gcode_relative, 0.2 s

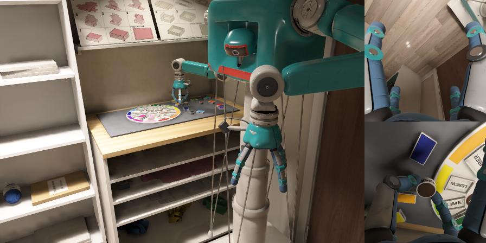R 46 -632 70, -1 0 -100, 89 -47 0, 25, tips 0 -18 123, 91 0 113, 0 20 123, -90 0 113. L 343 423 198, 0 0 -100, 0 -100 0, 126, tips 0 73 123, 73 0 123, 0 -73 123, -73 0 123. Base. Camera 753 869 550, -40 -85 -35, -90 44 -4

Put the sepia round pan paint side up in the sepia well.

T1 G91 G1 X56.1 Y-13.4 Z-0.9 A0.0 B0.0 C0.0 S9.4
